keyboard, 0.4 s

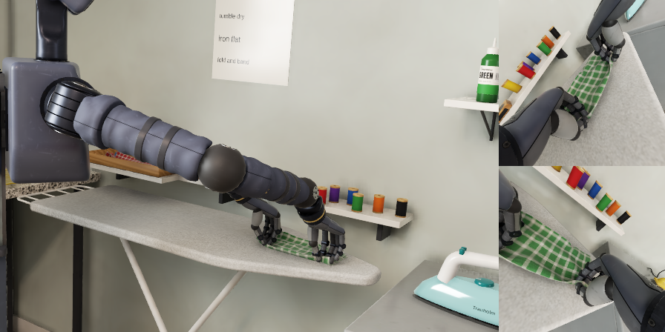R 216 510 1447, 3 100 3, 70 -4 71, 0, tips 17 45 120, 21 58 124, 4 59 124, -13 57 122, -27 59 110. L 77 510 1551, 4 100 1, -95 5 -30, 0, tips 17 -45 120, 21 -58 124, 4 -58 123, -13 -57 122, -28 -59 109. Base. Camera 1403, 1 19 98, 100 -7 0

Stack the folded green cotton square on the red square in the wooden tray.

R> d1 w1 thumb 3 17 -10 index 0 -9 -4 middle 0 -6 -2 L> d3 thumb 2 -16 -8 index 0 10 -3 middle 0 4 -2 little 1 2 0
